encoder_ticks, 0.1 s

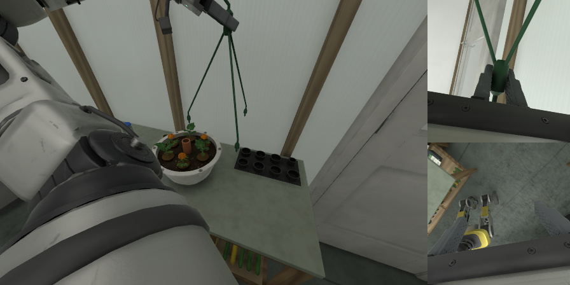R joints -9 138 36 86 139 -109 24, 350 -315 1317, 0 0 -100, 0 -100 0, 110. L joints 38 128 -19 99 -23 56 -36, 384 416 1338, 77 -39 -50, 45 89 0, 21. Torso joints 440. Base. Head 55 38. Camera 90 71 1325, 45 64 -62, 82 -57 0
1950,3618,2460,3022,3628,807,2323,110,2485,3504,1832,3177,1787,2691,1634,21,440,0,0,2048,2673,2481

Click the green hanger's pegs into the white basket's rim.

1950,3618,2460,3022,3628,808,2324,110,2484,3504,1833,3177,1786,2691,1635,0,440,0,0,2119,2673,2481
